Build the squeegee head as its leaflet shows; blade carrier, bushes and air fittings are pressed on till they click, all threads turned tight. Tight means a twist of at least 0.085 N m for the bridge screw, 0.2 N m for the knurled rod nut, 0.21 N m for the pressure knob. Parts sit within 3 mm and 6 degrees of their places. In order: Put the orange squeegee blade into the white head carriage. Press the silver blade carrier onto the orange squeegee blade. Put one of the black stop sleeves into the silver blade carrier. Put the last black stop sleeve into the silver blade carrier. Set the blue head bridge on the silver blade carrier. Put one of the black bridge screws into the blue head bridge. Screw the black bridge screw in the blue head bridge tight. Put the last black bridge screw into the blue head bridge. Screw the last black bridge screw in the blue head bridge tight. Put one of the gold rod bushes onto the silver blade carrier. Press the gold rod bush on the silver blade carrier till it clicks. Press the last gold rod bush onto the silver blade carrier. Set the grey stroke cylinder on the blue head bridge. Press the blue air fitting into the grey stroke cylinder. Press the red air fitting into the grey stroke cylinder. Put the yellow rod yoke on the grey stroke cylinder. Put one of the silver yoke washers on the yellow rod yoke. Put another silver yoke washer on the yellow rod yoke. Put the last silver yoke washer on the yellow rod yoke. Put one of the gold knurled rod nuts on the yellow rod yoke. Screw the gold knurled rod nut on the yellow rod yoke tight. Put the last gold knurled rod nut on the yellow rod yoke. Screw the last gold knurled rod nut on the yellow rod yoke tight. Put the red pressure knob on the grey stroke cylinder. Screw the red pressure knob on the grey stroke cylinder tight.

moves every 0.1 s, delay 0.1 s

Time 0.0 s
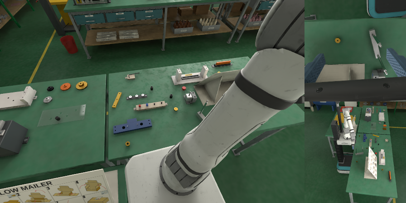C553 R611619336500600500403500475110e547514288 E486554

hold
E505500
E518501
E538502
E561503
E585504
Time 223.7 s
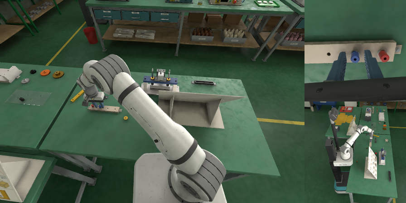C553 R413684375500600500400500504032e470568328 E498553

hold
hold
R500500500500500500468
hold
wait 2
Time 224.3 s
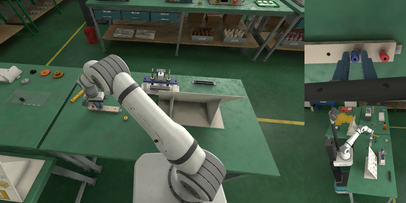C553 R413684375500600500400500504016e470569328 E498553

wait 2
R500499499
R501498499
R500494500
R500490500
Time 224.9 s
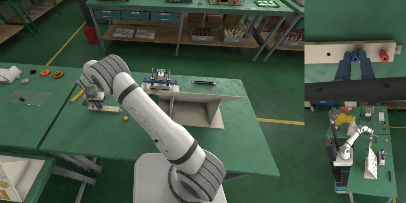C553 R413684375500600500400500504015e470568327 E498553

R501483500
R504478501
R510472505
R519469509
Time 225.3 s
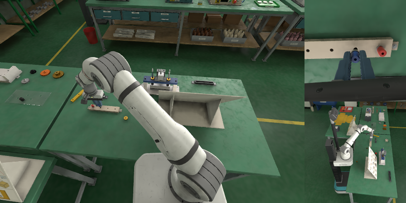C553 R414678375499600500400499504015e472565326 E498553

R530466514500501500500
R539465519
R545466521
R547466522
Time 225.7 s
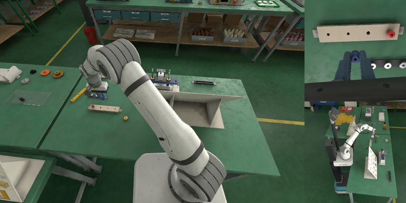C553 R424665380499600500400499505015e481554326 E498553

R548466522500501499500
R548465522
R548465522
R548465523500501500500
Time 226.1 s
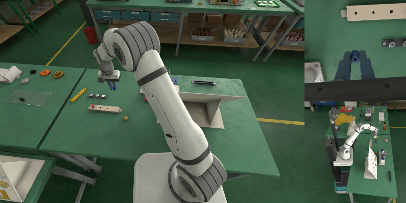C553 R443651390499600500400499506015e493544327 E498553

R548466523
R548466523500501499500
R548468522500501499500
R549471523
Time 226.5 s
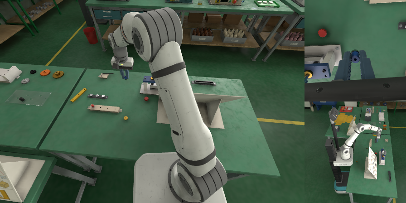C553 R462637399499600501400499507015e505538327 E498553

R551477524
R553485525500501500500
R555492526
R556496527500501499500
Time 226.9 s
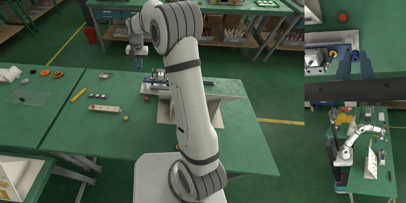C553 R482628409499600500400499508015e515535329 E498553

R557499527500501499500
R556502526
R551506523
R543513520
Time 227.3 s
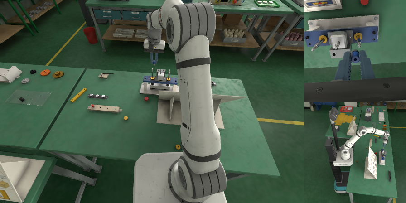C553 R505627420499600500400499509015e525538334 E498553

R530521515500501499500
R517528509
R508529504
R503525501
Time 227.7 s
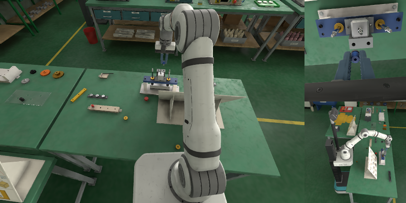C553 R518635427500600500401500510015e530543341 E498553

R501516500
R500509499
R499503499
hold
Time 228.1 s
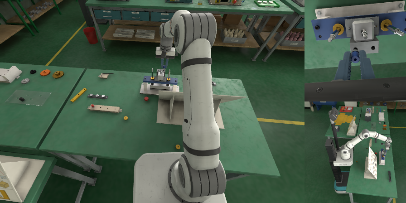C553 R519642427500600500401500510015e530546343 E498553

hold
R500500500
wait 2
R500500500500500501500
R500502500
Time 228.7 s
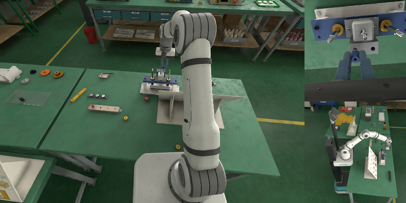C553 R519643427500600500401500510015e530546343 E498553

R501505500
R500507499
R500506499501500500500
R500504499
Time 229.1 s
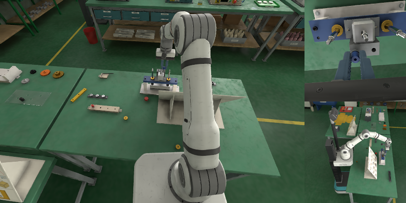C553 R519645427499600500401499510015e530546344 E498553

R500502500
hold
hold
hold
R500502500
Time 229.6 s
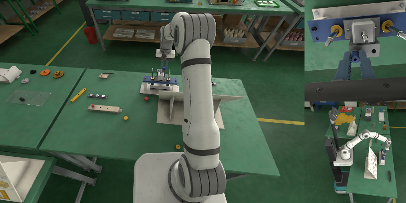C553 R519645427499600501401499510015e530546344 E498553

R500505500
R500509500
R500511500
R500514500
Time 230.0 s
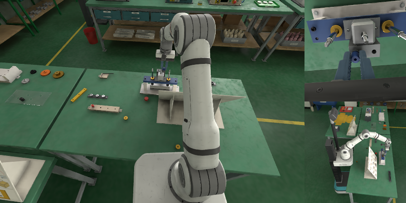C553 R519646428499600502401499510015e530547345 E498553

R500516500
R500516500
R500515500
R500510500
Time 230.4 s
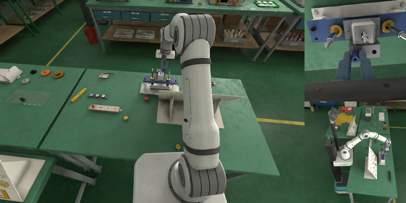C553 R519646428499600502401499510015e530547345 E498553

R500505500
R500501500
R500497500
hold
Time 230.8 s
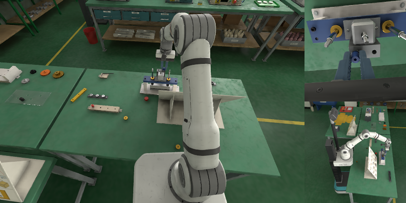C553 R519646427499600501401499510015e530546344 E498553

hold
R500497499
hold
hold
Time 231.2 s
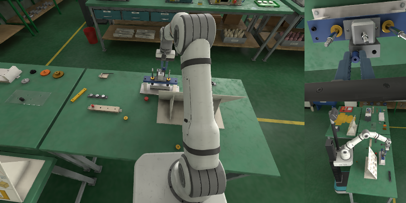C553 R519646427499600501401499510015e530546344 E498553

R500500500
R500501500
R500502500
R500502499
hold
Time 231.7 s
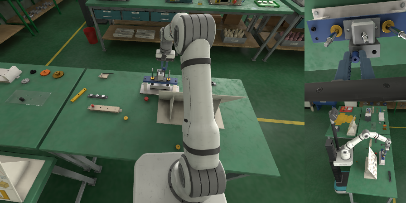C553 R519646427499600501401499510015e530546344 E498553

hold
R500502499499500500518
hold
hold
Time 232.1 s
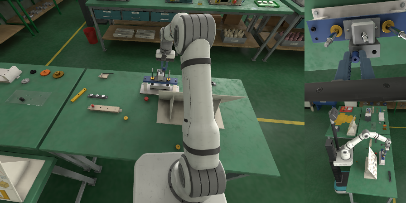C553 R519646428499600501401499510015e530546344 E498553

hold
R500500500
R500499500
R500497500
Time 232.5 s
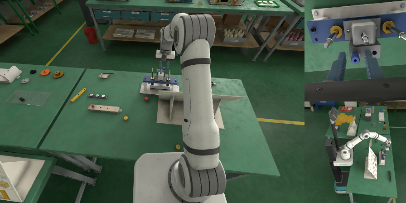C553 R519647427499600501401499510033e530547344 E498553

R500491500
R500484500
R499478499
R495474497
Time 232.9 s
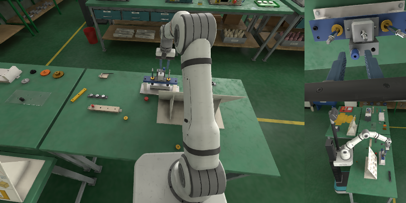C553 R519643427499600501401499510033e530546343 E498553

R485476493
R474481489
R460489483500499500500
R449494479
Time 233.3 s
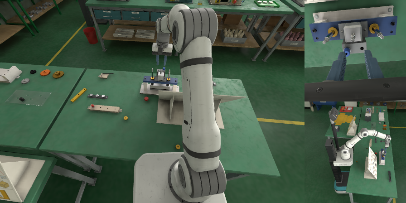C553 R511634424499600501401499510033e528542339 E498553

R442498476
R440499475
R440500475500499500500
R440502475
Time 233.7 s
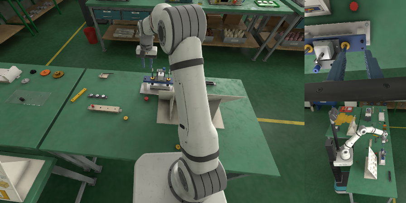C553 R489633414499600501400499509033e519538333 E498553

R441507476
R442513476500499501500
R443519476
R443523476
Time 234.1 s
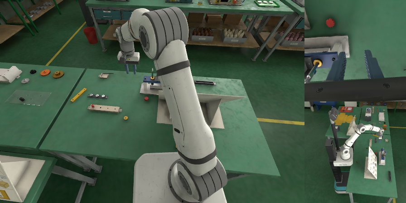C553 R465637404499600501400499508033e508539330 E498553

R444525477499499500500
R444526477
R444526477500499501500
R444526477
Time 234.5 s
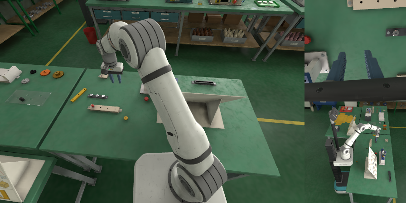C553 R443647394500600500400500507033e495545329 E498553

R444526477500499501500
R444526477
R444526477
R446525478
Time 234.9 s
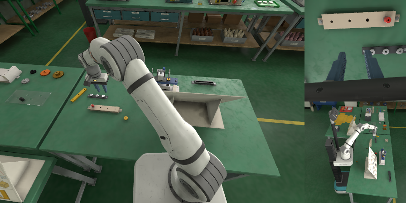C553 R420657384499600500400499506033e482554327 E498553

R453522481500499501500
R462518484
R476512490
R487506495
